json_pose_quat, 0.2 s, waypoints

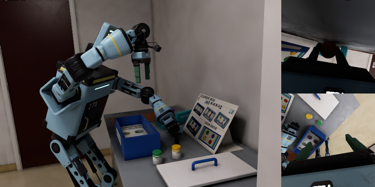R 539 -252 469, 0 0 -100, 0 -100 0, 110. L 564 262 24, -12 88 -45, -99 -13 0, 47. Base. Camera 897 -1176 591, -37 91 -19, 93 36 -6
{"right": {"position": [0.539, -0.252, 0.469], "rotation": [0.000, -1.000, 0.000, 0.000], "gripper": 0.110}, "left": {"position": [0.564, 0.262, 0.024], "rotation": [0.344, -0.641, 0.563, 0.393], "gripper": 0.047}, "base": [0.000, 0.000, 0.000]}

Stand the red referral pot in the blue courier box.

{"left": {"position": [0.563, 0.262, 0.027], "rotation": [0.342, -0.642, 0.564, 0.391], "gripper": 0.040}}
